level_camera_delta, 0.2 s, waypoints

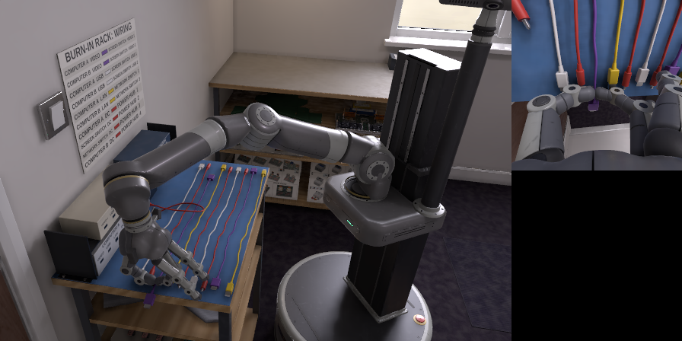R -213 746 689, 14 99 -2, 98 -14 -17, 0, tips 0 -14 158, 30 107 170, 0 6 161, -30 106 170. Base. Camera 756, 1 52 85, 100 -3 0

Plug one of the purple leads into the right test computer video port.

R500500500t500500499i500506496m500501499r500507496 B500500500
